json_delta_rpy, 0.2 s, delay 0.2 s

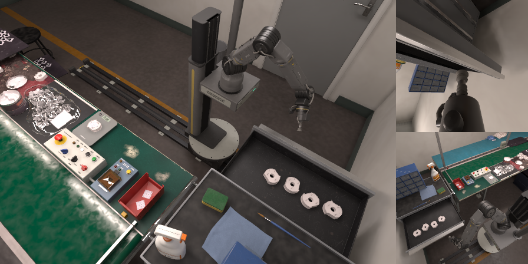R 563 -130 205, 40 -67 -62, 56 72 -41, 40. Base. Camera 586 -1063 1192, -34 48 -80, 78 62 4

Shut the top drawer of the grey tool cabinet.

{"arm": {"position": {"x": -7.6, "y": 2.5, "z": -23.6}, "rotation": {"roll": -9.7, "pitch": -1.2, "yaw": -6.4}}}
